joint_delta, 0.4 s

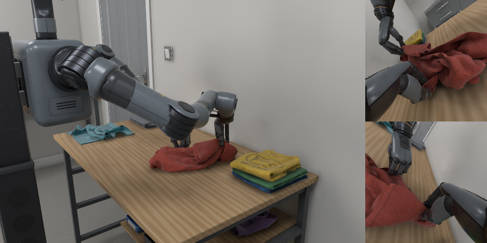R joints 41 45 -44 87 69 -55 -21, 650 -157 875, 4 -4 -100, 57 82 -1, 0, tips 14 36 124, 24 51 125, 6 54 126, -13 48 121. L joints 80 42 -109 91 101 -11 -16, 563 16 806, 1 -5 -100, -34 94 -5, 0, tips 16 -37 124, 24 -52 125, 6 -50 126, -13 -48 121. Torso joints 690. Base. Camera -201 -1061 1335, 56 78 -29, 81 -59 -2

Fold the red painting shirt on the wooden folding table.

R492486492476496519483499t509546475i498474486m500485492r500500500 L510524519515528474472500t507458477i498524487m500515491r500499500 T502 B500500500
